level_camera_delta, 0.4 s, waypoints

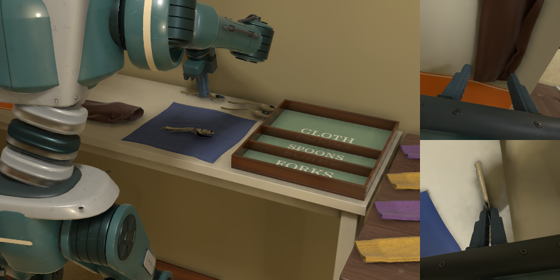R -10 699 1623, 12 97 23, 41 -26 87, 5. L -367 652 1558, 0 100 -1, -38 -1 -92, 60. Base. Camera 719, 0 46 89, 100 -1 0

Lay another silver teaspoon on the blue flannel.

R497469492 L500500500 B500500500
